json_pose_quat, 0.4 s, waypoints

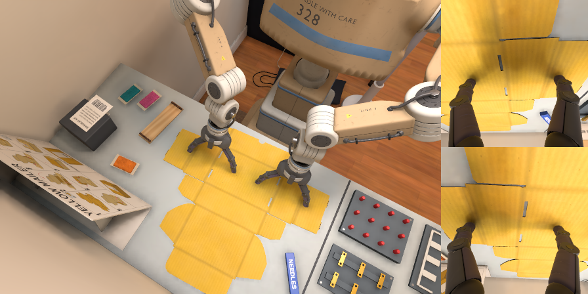R 505 -133 14, 28 2 -96, -8 100 0, 126, tips 0 -78 144, 0 78 145. L 486 105 14, 27 2 -96, -7 100 0, 126, tips 0 79 144, 0 -78 145. Base. Camera 784 57 873, -35 -20 -91, -51 86 1
{"right": {"position": [0.505, -0.133, 0.014], "rotation": [0.139, -0.038, 0.990, 0.004], "gripper": 0.126, "thumb": [0.000, -0.078, 0.144], "index": [0.000, 0.078, 0.145]}, "left": {"position": [0.486, 0.105, 0.014], "rotation": [0.136, -0.036, 0.990, 0.006], "gripper": 0.126, "thumb": [0.000, 0.079, 0.144], "index": [0.000, -0.078, 0.145]}, "base": [0.000, 0.000, 0.000]}

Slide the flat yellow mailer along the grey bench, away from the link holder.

{"right": {"position": [0.482, -0.134, 0.009], "rotation": [0.141, -0.040, 0.989, 0.004], "thumb": [0.000, -0.078, 0.143], "index": [0.000, 0.077, 0.144]}, "left": {"position": [0.468, 0.106, 0.009], "thumb": [0.000, 0.078, 0.144], "index": [0.000, -0.077, 0.145]}}
